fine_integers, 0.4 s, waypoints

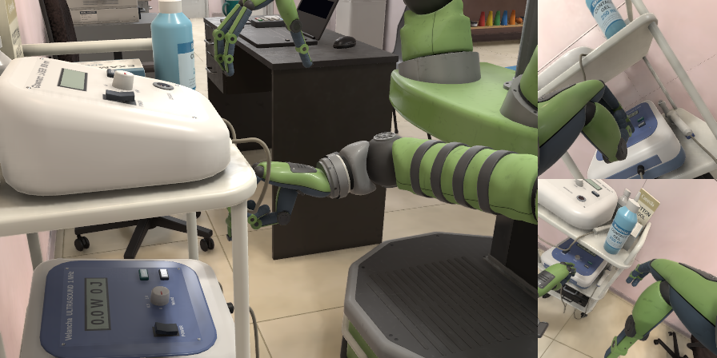R 520 9 831, 0 0 -100, 100 0 0, 118, tips 15 -28 141, 23 110 144, 6 110 144. L 633 187 624, 67 -4 -74, -74 4 -67, 0, tips 22 -48 91, 15 -41 144, 7 -34 81. Camera 826 916 1025, -29 -87 -39, -95 32 0
52021,949,83069,-22194,-22219,51,11810,1507,-2774,14082,2316,11015,14384,617,11043,14375,63310,18677,62397,-17503,18525,-7110,0,2181,-4792,9133,1522,-4106,14395,655,-3365,8091

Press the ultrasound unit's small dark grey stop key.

52049,935,83050,-22192,-22226,27,11810,1507,-2774,14083,2316,11015,14384,617,11042,14376,59715,18865,62704,-17517,18535,-7093,0,2257,-4870,9182,1526,-4072,14332,649,-3319,8107
